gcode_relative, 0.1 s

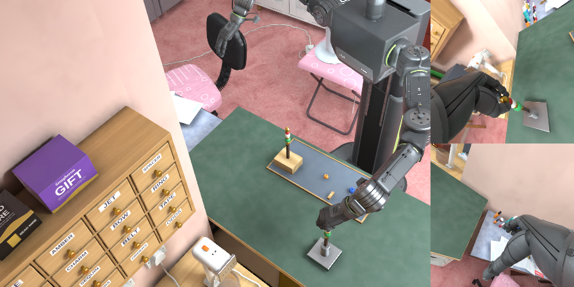R 456 -349 316, 0 0 -100, 100 0 0, 81, tips 13 -10 103, 18 89 104, 3 90 105, -11 90 102, -24 88 86. L 645 445 212, 0 0 -100, -80 60 0, 10, tips 13 -28 104, 20 -52 106, 4 -49 105, -8 -35 48, -18 -34 44. Base. Camera 1163 919 1433, -26 -60 -76, -83 53 -14

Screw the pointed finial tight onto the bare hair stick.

T2 G91 G1 X0.0 Y0.0 Z0.0 A0.0 B0.0 C0.0 S11.6
T2 M100 (thumb) 0.3 1.2 0.3
T2 M100 (index) 0.5 -2.0 0.7
